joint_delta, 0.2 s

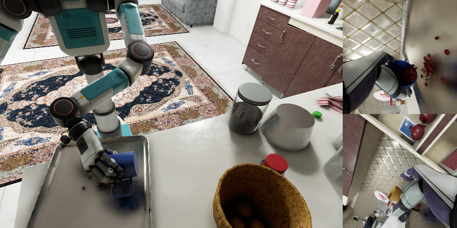R joints -1 42 15 123 -86 35 -121, 495 -234 305, 26 96 12, 96 -26 -4, 93, tips 15 -10 122, 21 103 119, 4 105 123, -13 105 119, -28 101 98. L joints 68 3 -83 65 1 -87 41, 690 13 80, 29 69 -66, -96 23 -17, 74, tips 17 -5 123, 21 -97 121, 4 -90 123, -13 -87 119, -28 -88 105. Torso joints 518. Camera 1015 37 595, -66 29 -69, 37 93 4

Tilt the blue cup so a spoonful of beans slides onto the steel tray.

R502500498498502501498500 L500500500498499499500485t501460490i500518502m500516498r500504500l500500500
